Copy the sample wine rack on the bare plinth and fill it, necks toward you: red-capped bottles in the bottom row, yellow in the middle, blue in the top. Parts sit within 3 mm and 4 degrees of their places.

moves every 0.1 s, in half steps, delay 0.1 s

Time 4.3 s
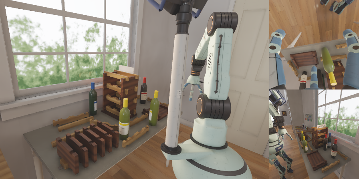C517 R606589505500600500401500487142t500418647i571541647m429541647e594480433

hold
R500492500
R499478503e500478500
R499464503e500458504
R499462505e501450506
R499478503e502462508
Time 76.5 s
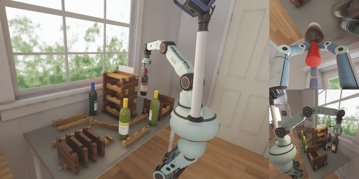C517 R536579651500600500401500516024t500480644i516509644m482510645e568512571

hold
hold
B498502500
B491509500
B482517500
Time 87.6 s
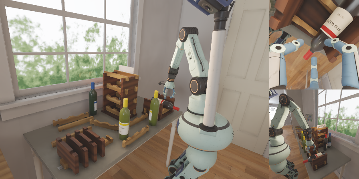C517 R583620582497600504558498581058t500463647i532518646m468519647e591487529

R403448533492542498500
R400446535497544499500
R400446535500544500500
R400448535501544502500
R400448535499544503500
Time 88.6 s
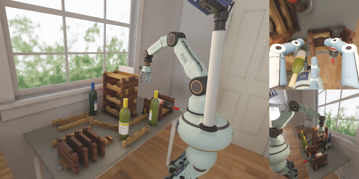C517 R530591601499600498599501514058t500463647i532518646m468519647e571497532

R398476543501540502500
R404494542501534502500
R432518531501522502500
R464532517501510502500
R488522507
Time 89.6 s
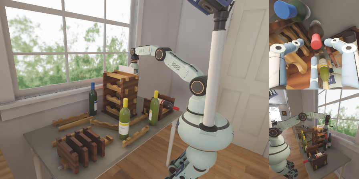C517 R502589612498600499598502480058t500463647i532518646m468519647e556523544

R503500501
R501502502
R501502502
hold
hold
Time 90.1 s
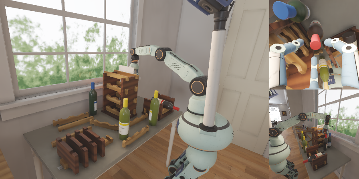C517 R503589612498600499598502480058t500463647i532518646m468519647e556523544

hold
R502518503501500497500t500505500i496498500m504497500
R502538508502500496500
R501546506501500497500t500501500i499500500m501499500
R501544502t500506498i493496498m507496498
R502540499t500506500i496498500m504498500
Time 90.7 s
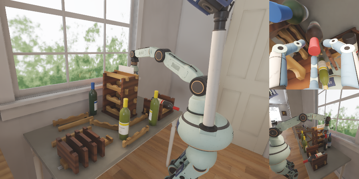C517 R503596613500600500598500480051t500467647i529517646m471516647e556526545

R500534500t500505500m504498500
R500520500t500503501i498499501m503499501
Rt500503499i497498499m504498499
Rt500512495i486492494m514492494
Rt500503499i497498499m503498499
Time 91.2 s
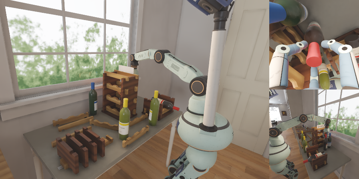C517 R503603613500600499598500480038t500474647i524514646m477513646e555528545

Rt500507498i491495497m509494496
Rt500514494i484491492m518489490
Rt500513494i485491492
hold
Ri487492493
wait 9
R498498501
hold
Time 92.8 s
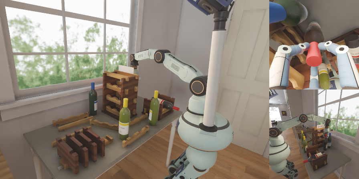C517 R503603613500600500598500480024t500480644i517510644m482511645e555528545

hold
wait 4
R504474500
R513446499501502502500
R537422499503506510500t500514493i483492490m519487488
R564408498504512514500t500517491i480490488m521485486
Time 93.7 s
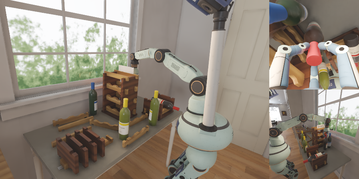C517 R504599614500600500598500479025t500480645i517510644m482511645e556525544

R587412497506516517500t500519490i478489486m524484484
R601424497506520522500
R607434496506520522500
R607436496508520521500
R606438497510520520500
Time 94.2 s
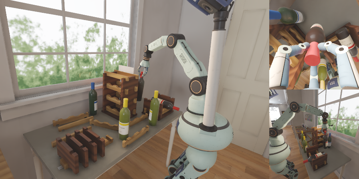C517 R527579614482598507592519465024t500480645i516510643m482510645e576496534

R606438497510520520500i481489488
R606440497510518520500
R601442497511516519500
R587448497508514514500
R570456495505510509500
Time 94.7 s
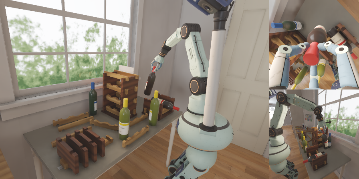C517 R555564614467592520579539452024t500480645i516510643m482510644e593481520

R548468499
R531478500
R513486499
hold
R502492499502500503500t499520488i482488489
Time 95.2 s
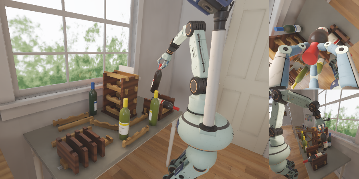C517 R567558613465591523576542450024t500480645i515510643m481510645e597478516

hold
hold
hold
B501504500
B503511500
